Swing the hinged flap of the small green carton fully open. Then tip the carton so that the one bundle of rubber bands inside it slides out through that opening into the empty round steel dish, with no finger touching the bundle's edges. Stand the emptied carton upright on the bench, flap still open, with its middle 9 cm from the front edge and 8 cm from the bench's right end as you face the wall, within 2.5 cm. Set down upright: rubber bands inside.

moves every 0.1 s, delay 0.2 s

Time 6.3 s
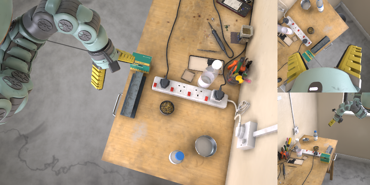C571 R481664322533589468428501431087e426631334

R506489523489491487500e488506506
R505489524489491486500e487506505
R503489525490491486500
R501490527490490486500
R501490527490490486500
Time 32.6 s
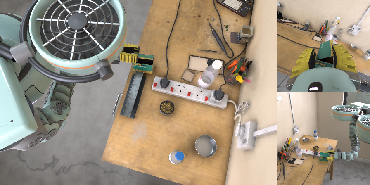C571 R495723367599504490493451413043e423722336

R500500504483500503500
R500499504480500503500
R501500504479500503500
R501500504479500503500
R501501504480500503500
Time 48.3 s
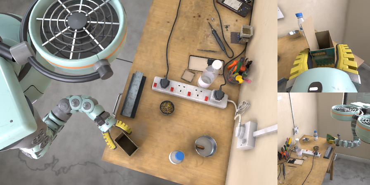C571 R481735279569518430429500430067e411736296

hold
hold
R494499506e493497506
R488497512500500500505e486493512
R484494517e483490516
R485489516500500500513e484487517
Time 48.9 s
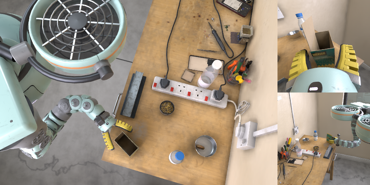C571 R480734281569518430429500430071e409735298

R488480514e485482519
R491472510500500499516e488480518
R494474507
R496481504500500500500
R498489502
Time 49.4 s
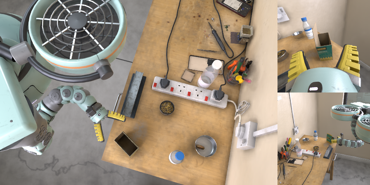C571 R473725288569518430429500430086e402726306

hold
hold
hold
hold
hold
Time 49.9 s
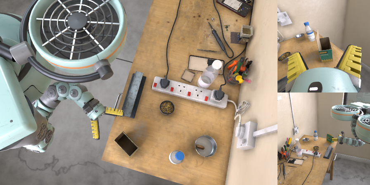C571 R472721288569518430429500430087e402725308

hold
hold
hold
hold
hold
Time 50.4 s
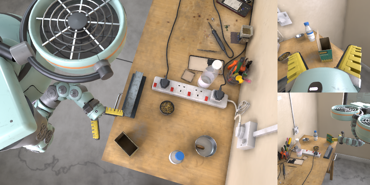C571 R472721288569518430429500430087e402725308

done
